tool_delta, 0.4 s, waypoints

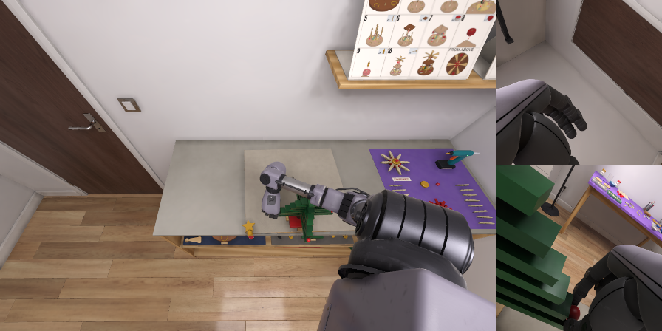R 115 889 305, 0 100 0, -12 0 -99, 5, tips 15 32 124, 22 60 125, 5 44 69, -12 41 61, -27 38 55. L -422 549 -168, -64 72 27, 57 67 -47, 42, tips 15 -18 124, 23 -76 125, 5 -75 125, -13 -76 122, -34 -76 109. Base. Head -60 58. Camera 994, 0 84 54, 100 0 0

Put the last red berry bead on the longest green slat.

R500500501500500500502t500499500i500501500m500500500r500500501l500500500 L500500500500500500499t500500500i500500500m500501500r500500500l500500500 B500500500
